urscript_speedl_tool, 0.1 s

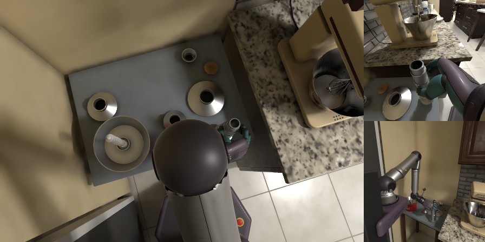R 161 842 124, -2 73 68, 100 0 2, 38, tips 15 18 124, 24 71 125, 6 71 125, -10 40 61, -21 39 55. Base. Camera 1803, 0 98 17, 100 0 0

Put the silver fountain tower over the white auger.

speedl(in_tool([0.035, -0.003, -0.040, 0.00, 0.00, 0.00]), a=5)
rq_move(193)
set_thumb([-0.003, 0.012, -0.005])
set_index([-0.007, 0.011, 0.000])
set_middle([0.000, 0.000, 0.000])
set_ring([0.000, 0.000, 0.000])
set_little([-0.006, 0.001, -0.013])
set_base([0.000, 0.000, 0.00])
